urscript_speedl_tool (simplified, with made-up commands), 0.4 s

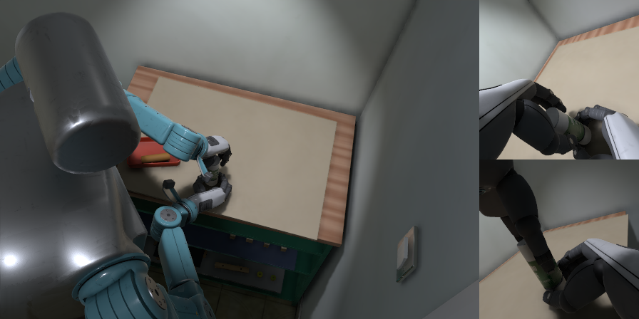R 43 1173 715, 2 41 91, 100 0 -3, 27, tips 16 25 124, 22 67 125, 4 68 125. L 44 1118 717, -1 100 0, -67 -1 -74, 38, tips 16 -20 124, 24 -73 125, 6 -73 125. Base. Camera 1201, 8 83 55, 99 -10 0

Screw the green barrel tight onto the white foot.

right: speedl(in_tool([0.000, 0.000, 0.000, 0.00, 0.00, 0.00]), a=5)
right: rq_move(223)
right: set_thumb([0.000, 0.000, 0.000])
right: set_index([0.000, 0.000, 0.000])
right: set_middle([0.000, 0.000, 0.000])
left: speedl(in_tool([0.001, 0.000, 0.000, 0.00, 0.00, 0.00]), a=5)
left: rq_move(185)
left: set_thumb([0.000, -0.004, 0.000])
left: set_index([0.000, 0.016, 0.000])
left: set_middle([0.000, 0.012, 0.000])
set_base([0.000, 0.000, 0.000])
